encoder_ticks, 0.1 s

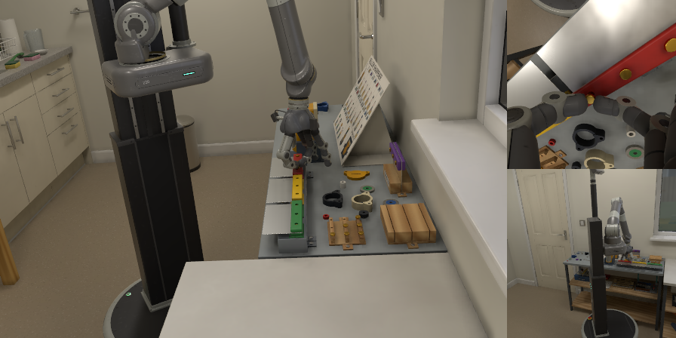R joints -69 53 -15 117 16 18 -72, 329 333 841, 6 -12 -99, -29 95 -13, 5, tips 0 -17 158, 30 112 168, 0 12 160, -30 101 173. Torso joints 897. Base. Camera 1583 -362 1457, -84 37 -39, 44 89 -10
1264,2650,1880,3381,2226,2256,1228,5,0,-17,158,30,112,168,0,12,160,-30,101,173,897,0,0,2048

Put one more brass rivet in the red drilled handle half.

1284,2635,1892,3391,2225,2251,1217,0,0,-14,156,30,111,168,0,7,157,-30,101,173,897,0,0,2048
